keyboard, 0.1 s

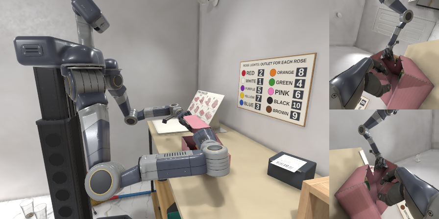R 161 294 635, 40 60 70, -37 -59 72, 23, tips 15 26 124, 24 64 125, 5 64 125, -10 41 60, -22 40 55. L 136 294 856, 54 59 -60, 20 60 78, 26, tips 15 -24 124, 24 -63 125, 6 -67 125, -10 -41 61, -22 -41 55. Base. Camera 414, 0 21 98, 100 2 0

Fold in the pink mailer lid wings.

R> x2 thumb -1 1 0 ring 0 0 2 L> x4 thumb -1 -2 0 ring 0 0 1 little 0 1 1
